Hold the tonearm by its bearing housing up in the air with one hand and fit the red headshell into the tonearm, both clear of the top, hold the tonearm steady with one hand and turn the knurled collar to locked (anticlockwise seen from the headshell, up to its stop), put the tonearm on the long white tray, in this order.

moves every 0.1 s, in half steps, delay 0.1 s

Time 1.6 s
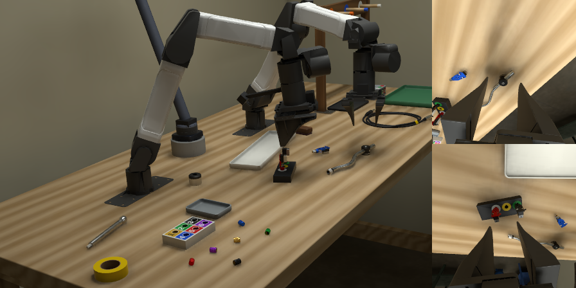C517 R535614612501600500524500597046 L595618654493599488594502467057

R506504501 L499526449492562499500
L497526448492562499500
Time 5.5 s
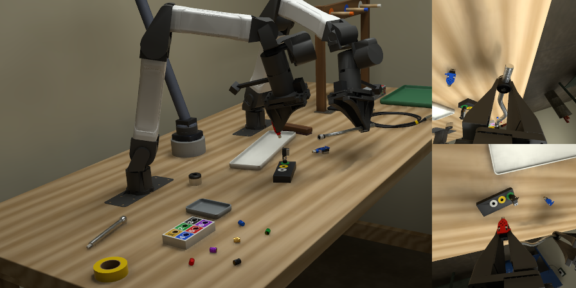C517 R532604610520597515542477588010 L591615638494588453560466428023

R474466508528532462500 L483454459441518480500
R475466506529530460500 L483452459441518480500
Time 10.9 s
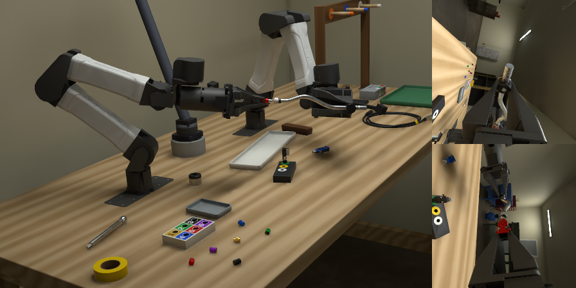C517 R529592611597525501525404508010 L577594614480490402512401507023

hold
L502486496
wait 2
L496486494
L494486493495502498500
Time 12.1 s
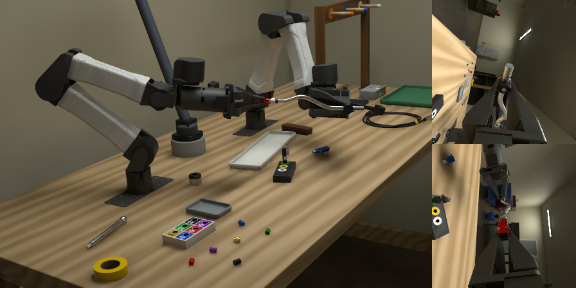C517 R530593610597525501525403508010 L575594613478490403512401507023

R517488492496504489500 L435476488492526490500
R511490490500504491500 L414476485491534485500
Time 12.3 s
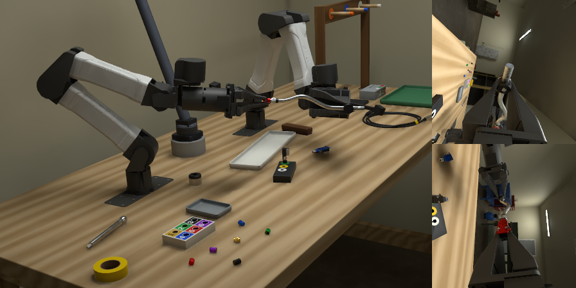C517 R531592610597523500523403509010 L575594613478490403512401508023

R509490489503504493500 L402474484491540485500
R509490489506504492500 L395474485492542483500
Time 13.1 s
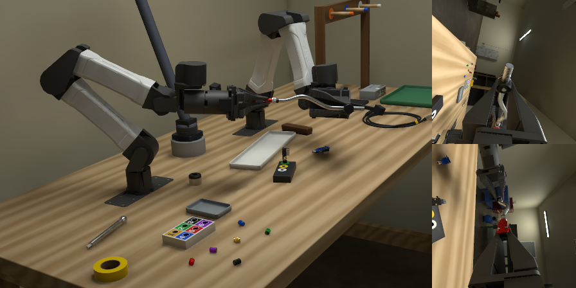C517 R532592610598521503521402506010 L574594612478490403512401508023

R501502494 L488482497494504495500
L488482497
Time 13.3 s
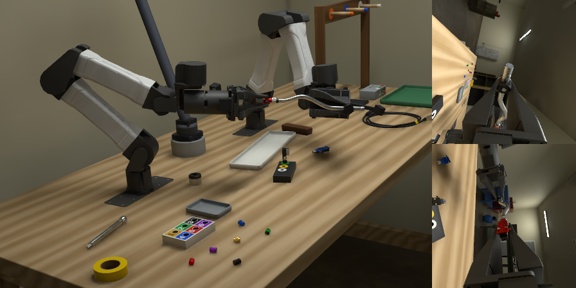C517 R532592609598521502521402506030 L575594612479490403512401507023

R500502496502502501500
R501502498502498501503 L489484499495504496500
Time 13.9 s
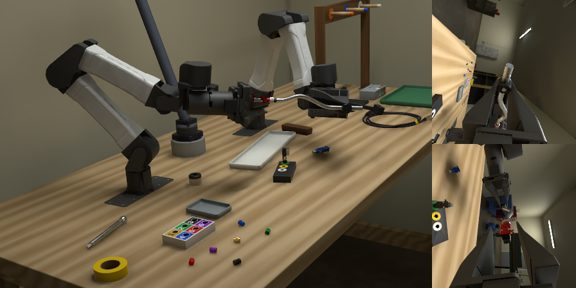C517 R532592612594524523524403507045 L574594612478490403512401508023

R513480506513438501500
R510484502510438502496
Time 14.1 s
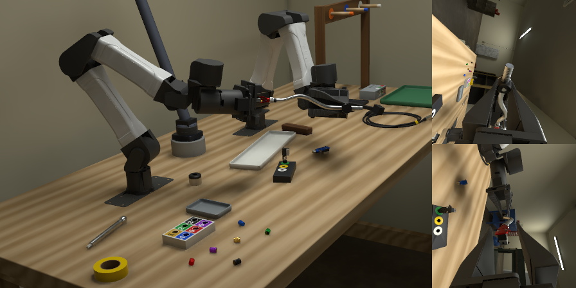C517 R533590613589524538523403507045 L574594612478490403512401508023

R510488502509440504500
R510486502509440504500
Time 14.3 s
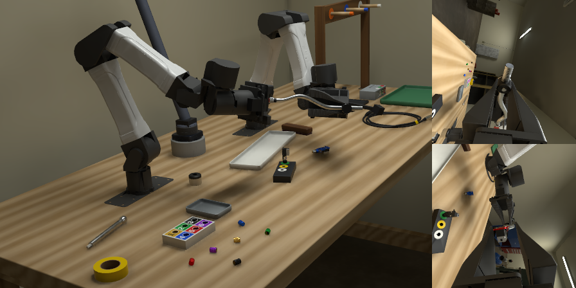C517 R534589613577524559523403509041 L574594612478490403512401508023

R509486504509438504500
R506484505509440504500
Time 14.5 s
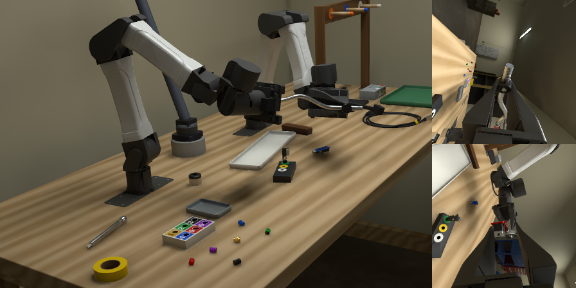C517 R535588614563524574523403511041 L574594612478490403512401508023

R504486502507460503500
hold
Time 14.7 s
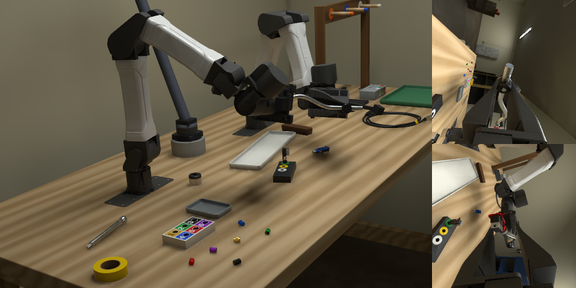C517 R535587614552523582523404513041 L574594612478490403512401508023

hold
hold
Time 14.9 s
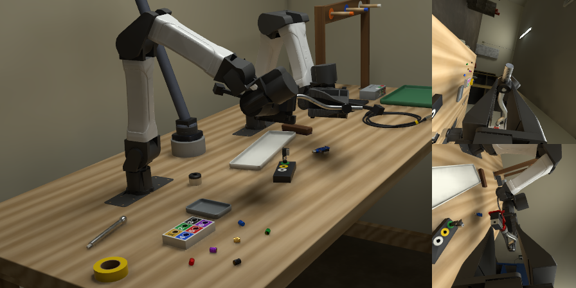C517 R535587615548523584525404512041 L574594612478490403512401508023

R504496502501498492484
R502498505501498487471
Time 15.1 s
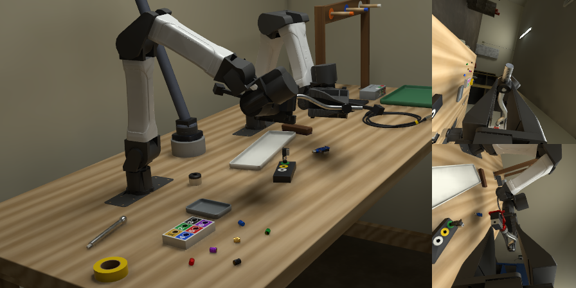C517 R534587615548523585526404512040 L574594612478490403512401508023

hold
hold
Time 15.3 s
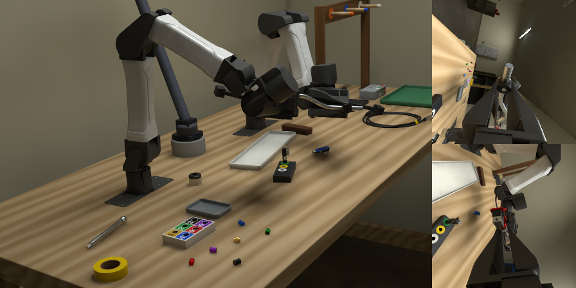C517 R535587615549521585523403511014 L574594612478490403512401508023

R498496505498498495497
R498496505498498495497
hold
R498498505495498496500
R500500504477496496500
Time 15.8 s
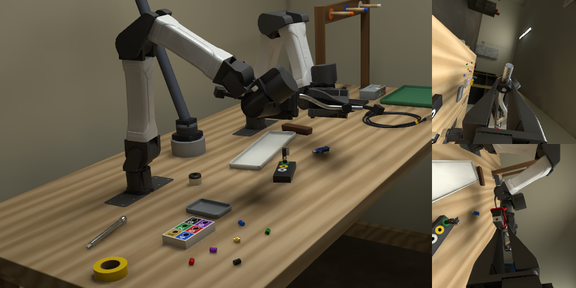C517 R535587615549521585522403511013 L574594612478490403512401508023

R499502502458492496500
R496500500434486496500
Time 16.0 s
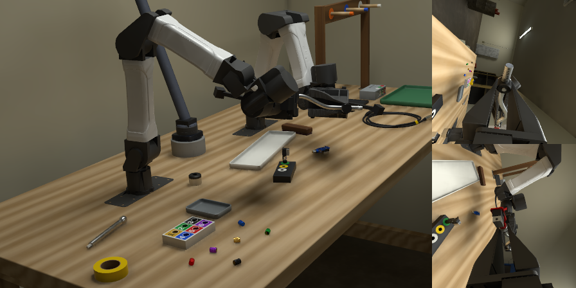C517 R534587615548527584522404518013 L574594612478490403511401508023

R492500499419482494500
R492502494410482494500
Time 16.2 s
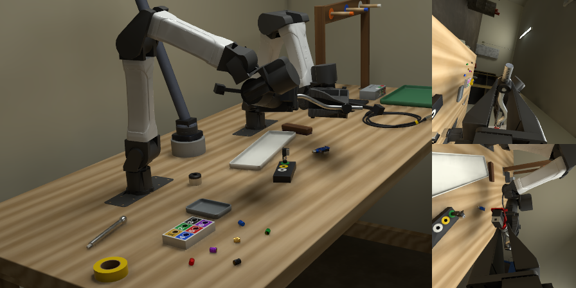C517 R533587615544544578520410539013 L574594612478490403511401508023

R491504491408482493500
R494504489408482493500
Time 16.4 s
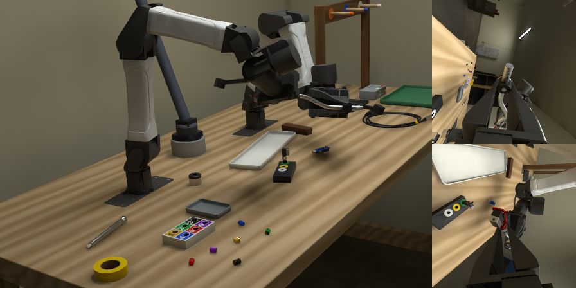C517 R532588615541559569518420558013 L574594612478490403511401508023

R496502485408482495500
R500504480407480497500
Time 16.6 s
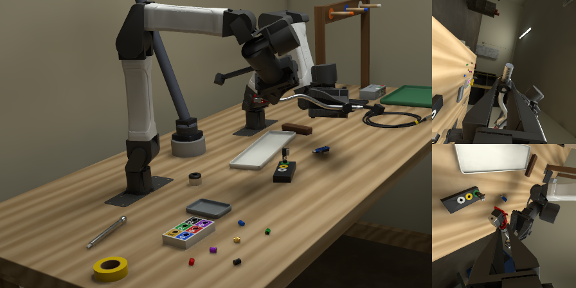C517 R531589614537577552514440579013 L574593612478490403511401508023

R504506477407480497500
R507504479407480497500
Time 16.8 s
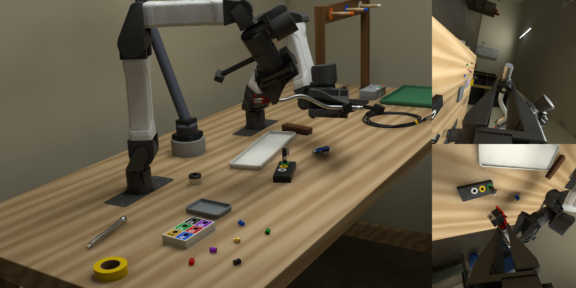C517 R531589613535589530508465593013 L574594612478490403511401508023

R508502477406482499500 L492486499
R507502479407482502500
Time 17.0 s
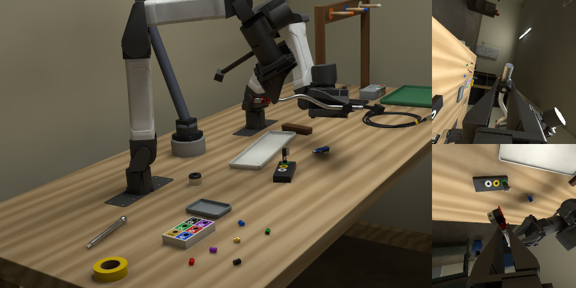C517 R530590611535594506502493600013 L574594612478490403511401508023

R505504480407482502500
R507498485407482502500
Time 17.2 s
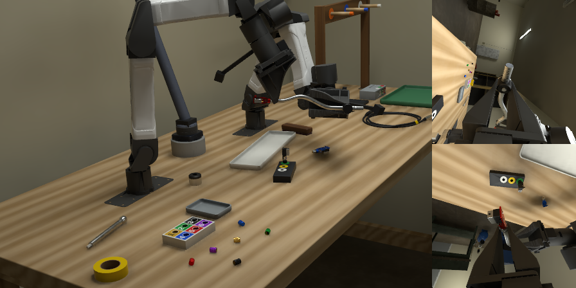C517 R531590610535591480496522597013 L575594612479490403511401507023

R509494489407484502500
R512492492408484500500
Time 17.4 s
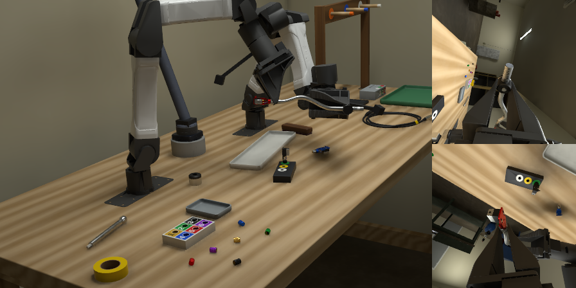C517 R531589608538582457490549586013 L575594612479491403511401507023

R516492499411484497500
R517492501415484494500
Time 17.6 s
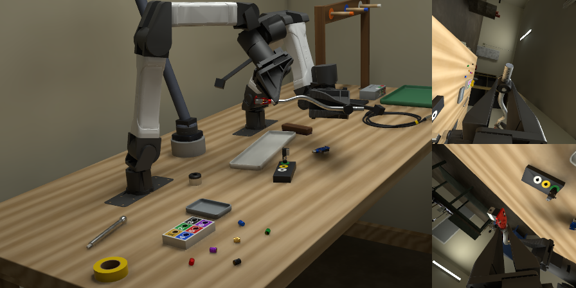C517 R532587607541562433485577562013 L575594612480491403511401507023

R517492506417484495500
R517494510424486494500
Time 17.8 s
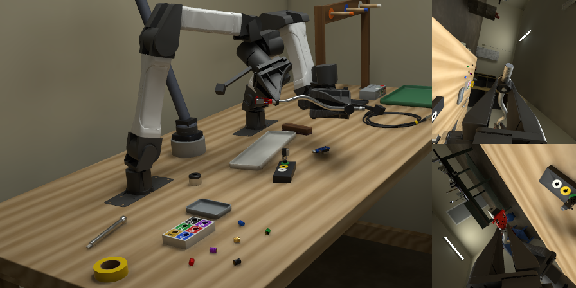C517 R533586606545541421482591537013 L576594612481490402511401507023

R517498512437488493500
R512502512461492493500
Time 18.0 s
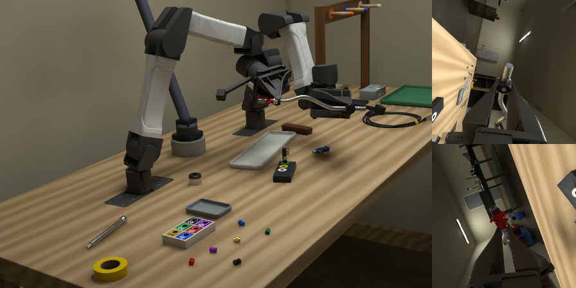C517 R534585607549521415480597513013 L577594613482490402511401508023

hold
R509510509
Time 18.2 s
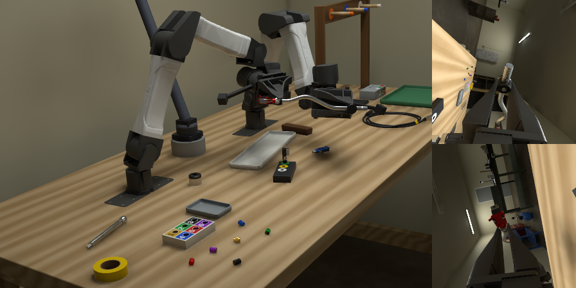C517 R534584607551511415479598501013 L577594613482490402512401508023

hold
hold
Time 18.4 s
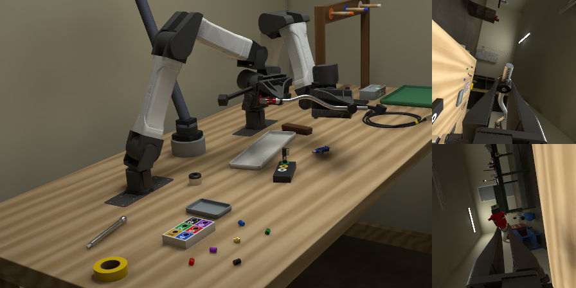C517 R534583606551511415479598500013 L577594613482490402512401508023

R516516514501498492519
R518516515
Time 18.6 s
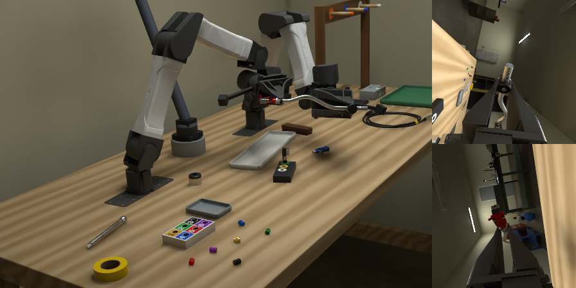C517 R533583606551510415479598499013 L577594613483491402512401508023

hold
hold
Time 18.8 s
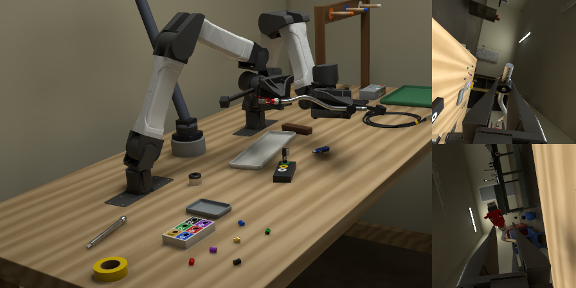C517 R534584607552510415481598500032 L575594612480491402512401507023

R509504509506500496509
R498496499527506495500
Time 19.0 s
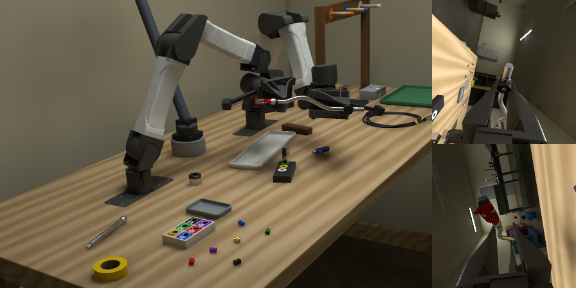C517 R534585607552510415482598501041 L575595612479491403512401507023

R487496494553510495500
R477496494580514497500
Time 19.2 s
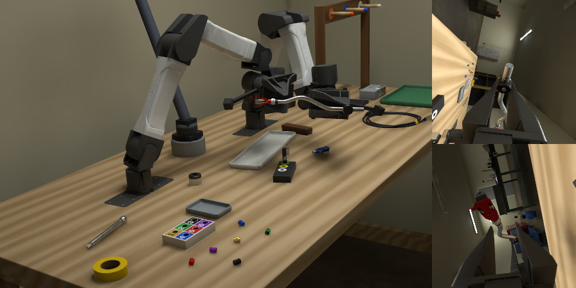C517 R535585607550517415483598510041 L575595612479491403512401507023

R475496493598518496500
R480496495606522498500
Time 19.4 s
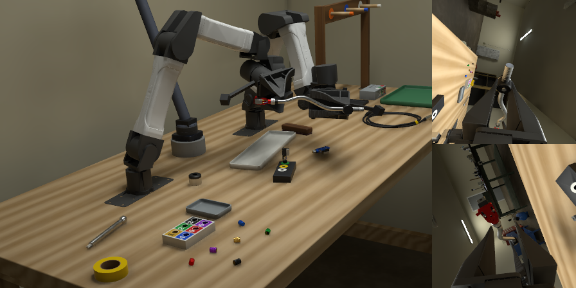C517 R534587607547533419483594529041 L575595612479491403512401507023

R486498502607522496500
R495502511609520497500
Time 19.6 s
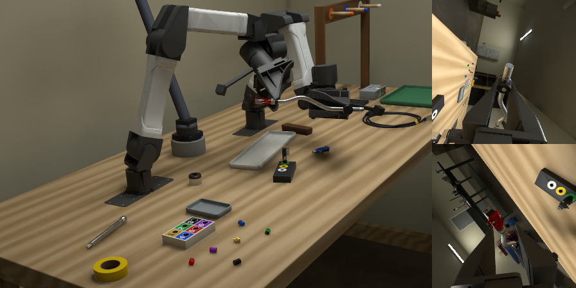C517 R531588606540565436488573567041 L575595612479491403512401507023

R502500519610518495500
R508500521613520494500
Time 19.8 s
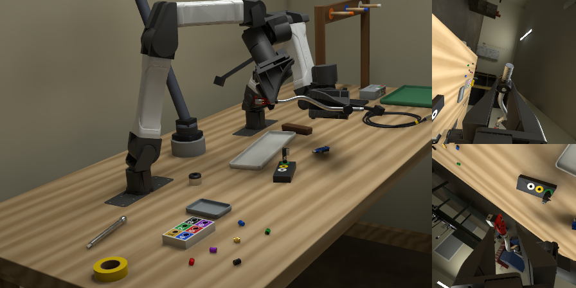C517 R530589607536580453492553584041 L575595612479491403512401507023

R506500520610520495500
R510498518609522497500
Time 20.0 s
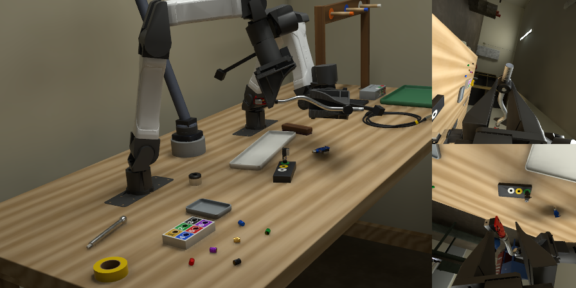C517 R531591610533594490501510599041 L575595612479491403512401507023

R511500518608522499500
R515490516609522497500
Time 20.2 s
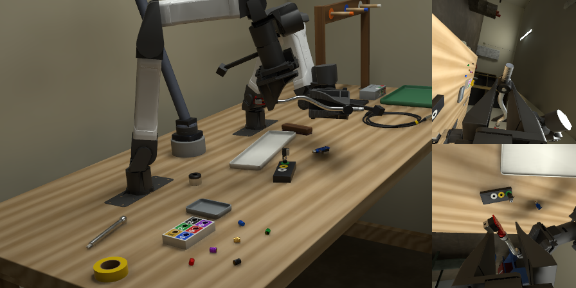C517 R531591611532594513506484598041 L575595612479491403512401507023

R515482511609524492500
R517476506607524492500
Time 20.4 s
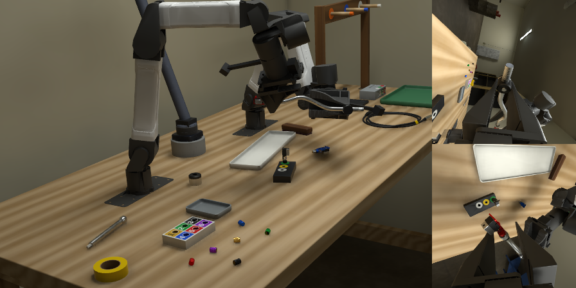C517 R532592613533584543515451586041 L575595612479491403512401507023

R516476503603524490500
R513472500593520490500
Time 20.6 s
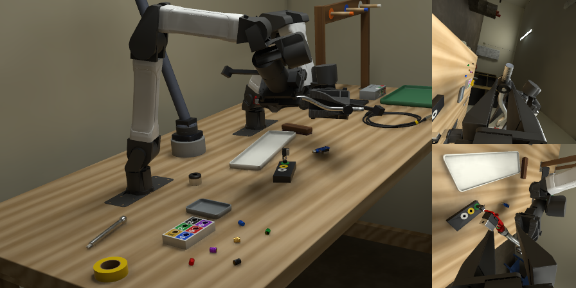C517 R534590615540558571522419554041 L575595612479491403512401507023

R508476497576516488500
R498476499545508488500
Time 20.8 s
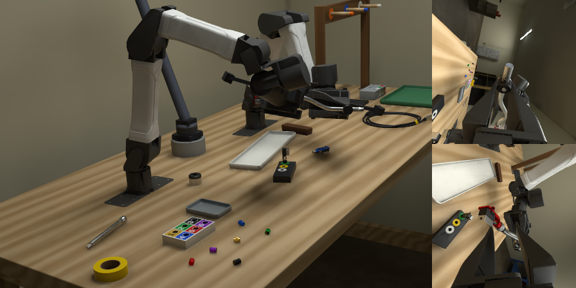C517 R536590614546535582525407526041 L575595612479491403512401507023

R493480501520502489500
hold
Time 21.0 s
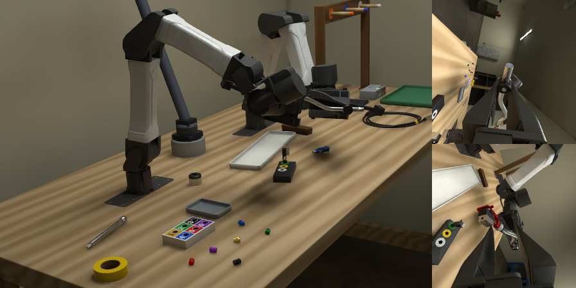C517 R536588614549524584524404513041 L575595612479491403512401507023

R494494499
hold
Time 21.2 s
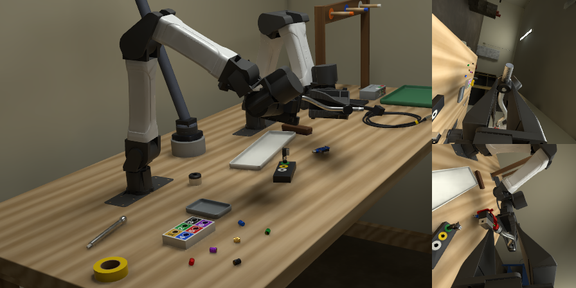C517 R537588614549521585524404511041 L575595612479491403512401507023

R488492501496500489493
R487506500497500488500
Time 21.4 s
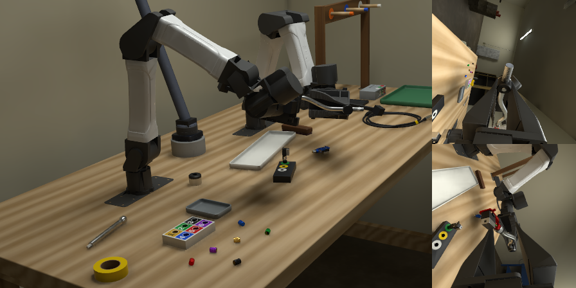C517 R537588614549522585525404510041 L575594612479491403512401507023

R492518499495498487484
R495516496
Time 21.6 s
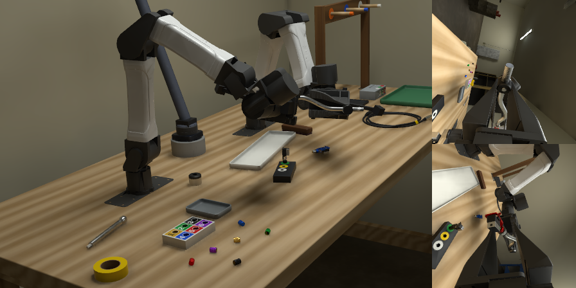C517 R536588615549521585526404510034 L575595612479491403512401507023

R500508496495498487486
hold
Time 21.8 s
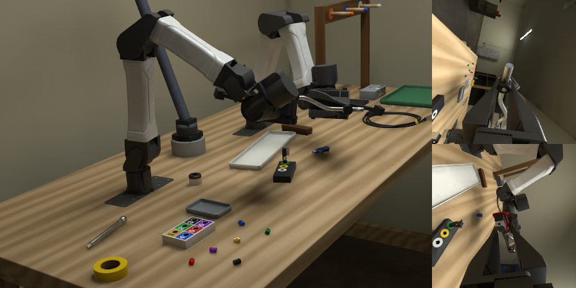C517 R535589615549521585523403511015 L575594612479491403511401507023

R503508497493500492497
R503510497477498494500
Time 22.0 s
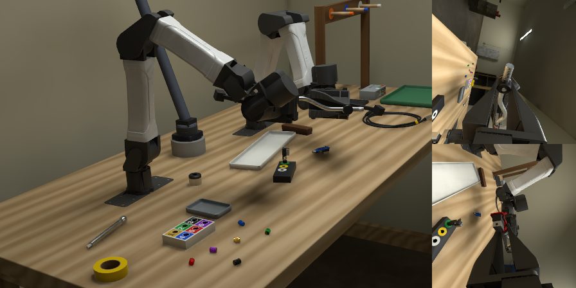C517 R535589615548521585522403511014 L575594612479491403511401507023

R503512497455494497497
R498508495433488498500
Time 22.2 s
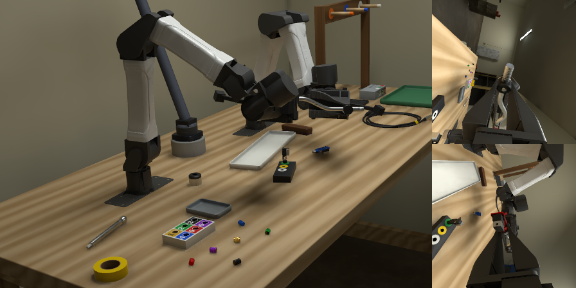C517 R534589615548523585521403514014 L575594612479491403511401507023

R494508493417484495500
R489510491408482495500
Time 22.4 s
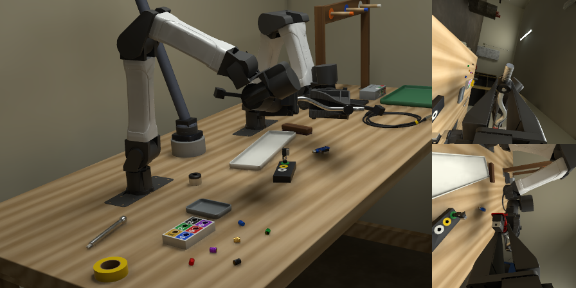C517 R533590615544542579520409538014 L575594612480491403511401507023

R488510488404482494500
R488508483406482494500
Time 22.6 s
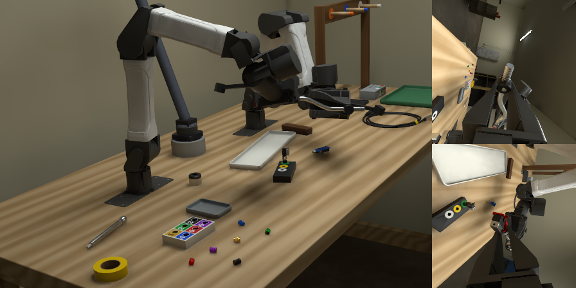C517 R532590615541558570517419556014 L575594612480491403511401507023

R489506482405484496500
R488502479407484497500
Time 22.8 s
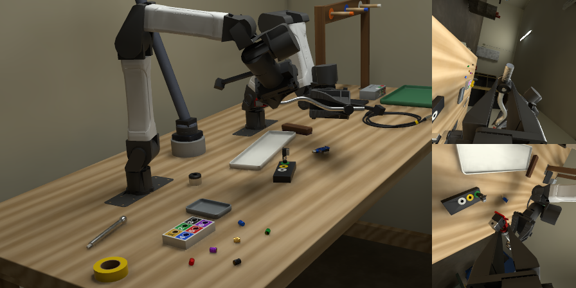C517 R531591614538576553513439578014 L575594612480491403511401507023

R488498477404482498500
R490498478406482499500
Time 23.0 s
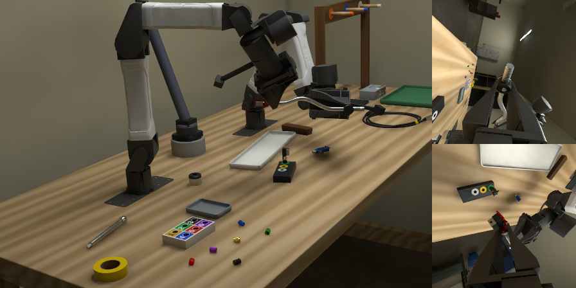C517 R530592613536588531508464593014 L575594612479491403511401507023

R490498478407482502500
R490500478408482504500
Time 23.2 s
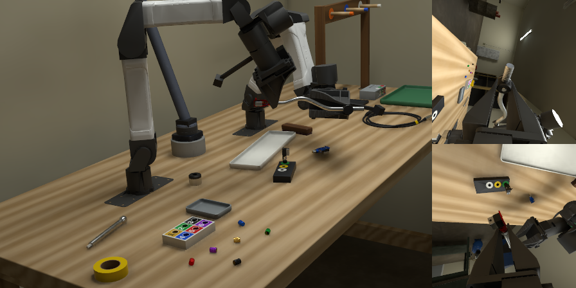C517 R530593611536593505502494600014 L575594612479491403511401507023

R488500479406482508500
R489496482406482508500
